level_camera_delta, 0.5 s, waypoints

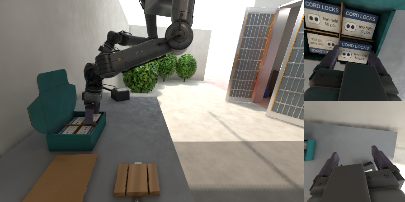R -361 87 1000, -49 85 -20, -37 0 93, 94. L -260 290 595, -14 99 -1, -6 0 100, 83. Base. Camera 362, 1 32 95, 100 -5 0

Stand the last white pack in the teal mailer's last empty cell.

R500500500 L500499500500500500503
